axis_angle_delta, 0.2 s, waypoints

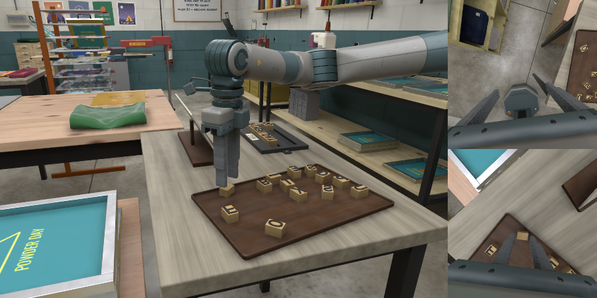R 627 -585 48, 0 0 -100, -94 -34 0, 41. L 565 -98 219, 0 0 -100, 0 -100 0, 128. Base. Camera 1047 -86 361, -59 -72 -35, -77 64 -1

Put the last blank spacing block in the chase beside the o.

right position: -0.1 0.0 -1.6
left position: 0.0 0.0 0.0
base: 0.0 0.0 0.0
